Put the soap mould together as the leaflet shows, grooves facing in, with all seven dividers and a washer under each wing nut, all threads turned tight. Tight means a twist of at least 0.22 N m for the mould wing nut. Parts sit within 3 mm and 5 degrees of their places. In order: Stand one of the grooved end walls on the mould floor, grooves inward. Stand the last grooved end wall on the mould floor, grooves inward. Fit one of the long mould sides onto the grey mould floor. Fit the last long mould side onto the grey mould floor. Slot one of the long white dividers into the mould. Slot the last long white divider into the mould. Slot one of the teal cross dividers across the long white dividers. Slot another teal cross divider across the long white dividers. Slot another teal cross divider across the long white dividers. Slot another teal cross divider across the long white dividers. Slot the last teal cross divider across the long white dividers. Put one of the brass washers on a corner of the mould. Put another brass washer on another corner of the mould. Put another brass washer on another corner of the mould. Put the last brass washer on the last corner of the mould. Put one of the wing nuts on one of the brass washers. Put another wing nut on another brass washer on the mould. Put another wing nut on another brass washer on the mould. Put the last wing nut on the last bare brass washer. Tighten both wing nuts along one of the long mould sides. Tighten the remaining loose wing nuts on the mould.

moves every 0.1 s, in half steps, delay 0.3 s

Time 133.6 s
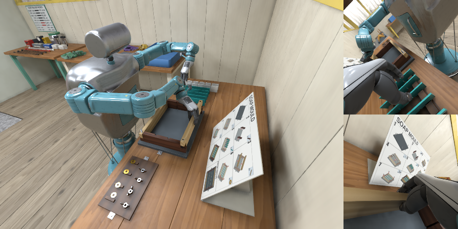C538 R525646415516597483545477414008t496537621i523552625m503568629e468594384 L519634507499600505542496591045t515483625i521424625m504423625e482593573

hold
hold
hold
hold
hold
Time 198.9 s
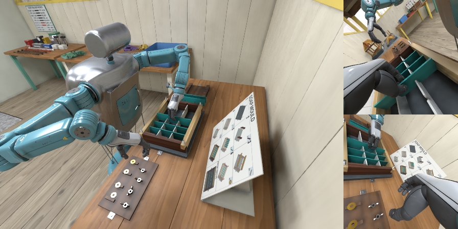C538 R460623344500600500598500522052t515513624i521580625m504580625e368592328 L496648423496600493536508593000t515461624i521448625m504447625e515589518

L500510500
hold
hold
hold
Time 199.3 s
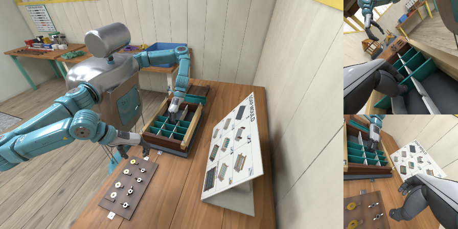C538 R460623344500600500598500522052t515513624i521580625m504580625e368592328 L496652423496600493536508593000t515461624i521448625m504447625e515591518

hold
Lt501493498i499505498m500502499
L500502500t501500500i500501500m500501500
Lt500501500i500499500m500499500
Lt500502500i500498500m500498500
Lt500502500i500498500m500497500
Lt500502500i500497500m500497500
Lt500507500i500491500m500492500
L500498500t500505500
hold
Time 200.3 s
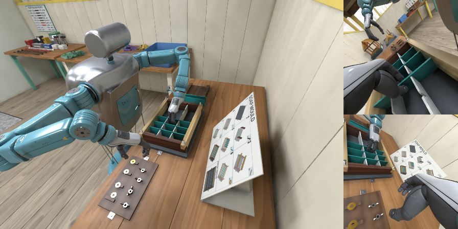C538 R460623344500600500598500522052t515513624i521580625m504580625e368592328 L496652423496600493536508593005t515465624i521445626m503444625e515592518

Lm501498500
L500494500t500503500i500497500m501497500
L500480500
L501458502
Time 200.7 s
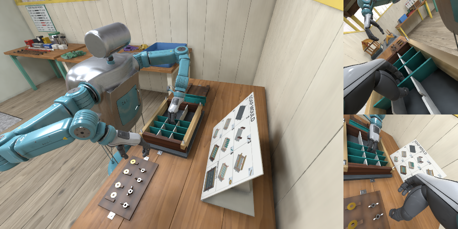C538 R460623344500600500598500522052t515513624i521580625m504580625e368592328 L496652423496600493536508593018t515469624i521437626m504437625e515591518

L502436506
L509426518e494462524
L523432545
L536450572
